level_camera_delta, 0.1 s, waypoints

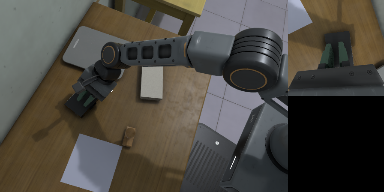R -89 685 279, -50 78 -38, -79 -23 56, 16. Camera 733, 13 91 40, 99 -14 0

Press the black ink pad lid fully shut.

R516476492499498499540
